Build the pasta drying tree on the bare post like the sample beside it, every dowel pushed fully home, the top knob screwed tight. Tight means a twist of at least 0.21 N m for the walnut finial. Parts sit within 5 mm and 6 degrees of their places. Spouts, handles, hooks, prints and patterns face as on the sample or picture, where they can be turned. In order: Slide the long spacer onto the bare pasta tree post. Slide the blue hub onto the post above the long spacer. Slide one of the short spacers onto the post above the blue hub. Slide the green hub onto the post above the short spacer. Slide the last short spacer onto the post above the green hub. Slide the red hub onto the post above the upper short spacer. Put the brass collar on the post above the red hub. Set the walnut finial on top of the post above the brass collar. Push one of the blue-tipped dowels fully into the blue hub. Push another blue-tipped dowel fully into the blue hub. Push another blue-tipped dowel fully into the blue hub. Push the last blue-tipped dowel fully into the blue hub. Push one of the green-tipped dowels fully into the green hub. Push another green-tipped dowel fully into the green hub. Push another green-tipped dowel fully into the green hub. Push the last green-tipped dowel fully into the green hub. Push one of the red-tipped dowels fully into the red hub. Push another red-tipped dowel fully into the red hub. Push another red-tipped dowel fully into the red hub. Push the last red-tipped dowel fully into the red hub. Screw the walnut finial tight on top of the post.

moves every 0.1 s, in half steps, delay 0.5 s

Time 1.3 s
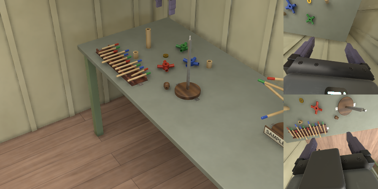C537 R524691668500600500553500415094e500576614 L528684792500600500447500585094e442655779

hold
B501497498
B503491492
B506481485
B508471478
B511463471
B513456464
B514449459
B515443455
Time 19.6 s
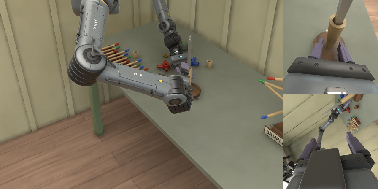C537 R533709558508518598467593486094e459651488 L549772651531561427408501462046e506673748

L505500626494472497500
L508506623499468501500
L508512623503466503500
L508514609504466501500
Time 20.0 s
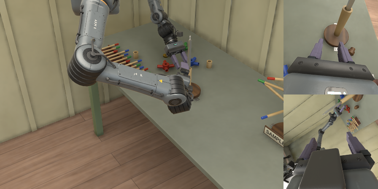C537 R533709558508518598467593486094e459651488 L548769675542557429414500450046e495666760

L507516588503468503500
L508518554501474501500e494508497
L507520524499480499500
L510526504
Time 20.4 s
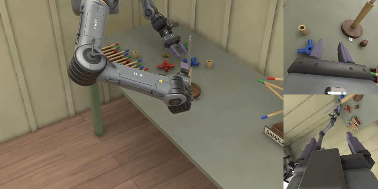C537 R533709558508518598467593486094e459651488 L549770706559556442430500429046e484662766

L509530494499496499500
L507518496
L501506499
hold
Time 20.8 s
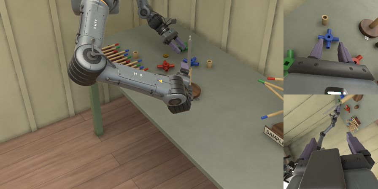C537 R533709559508518598467593486094e459651488 L551773717568556453443500418046e482664766

hold
L504512496
L511524492
L516530490
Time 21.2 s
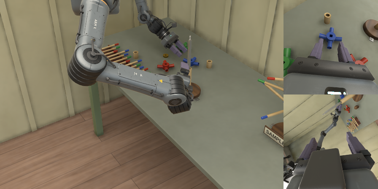C537 R533709558508518598467593486094e459651488 L552778716569556454444500417046e483668763

L517534489
L514532489
L510526490
L506516497
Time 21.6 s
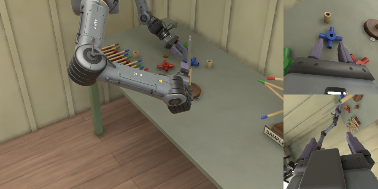C537 R533709559508518598467593486094e459651488 L553780715569556454444500417046e484670761

hold
hold
hold
L501500499500500500460
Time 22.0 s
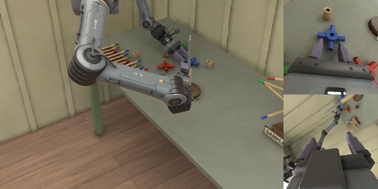C537 R533709558508518598467593486094e459651488 L556787713569556454444500417046e486677756

L501500499500500500460
L500498500501500499460
L500498500501500499461
hold
hold
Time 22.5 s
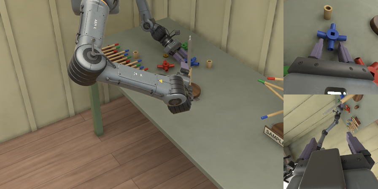C537 R533709558508518598467593486094e459651488 L556788713569556454444500417046e486677755

L500498500
L500486500
L500466500
L500440492500502500500
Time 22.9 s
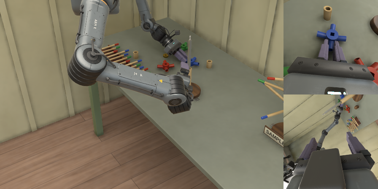C537 R533709558508518598467593486094e459651488 L556787713569556454444500417018e486677755

L500416477500506500500
L501404458499510499500
L499402439497514497500
L498400432497516497500
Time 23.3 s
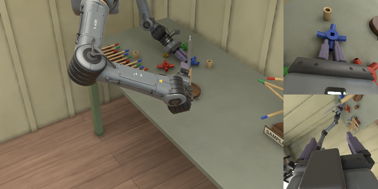C537 R533709558508518598467593486094e459651488 L556784713569556454445501417017e486674758

L500398434499516499500
L500400434499516499500e497450520
L498400432497518497500
L497402431496520499500
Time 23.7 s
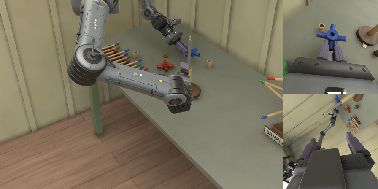C537 R533709559508518598467593486094e459651488 L556764704566555450439501421017e484660767

L494402428496520499500
L491404428494522497500
L486404425493524498500
L483410422494522500500
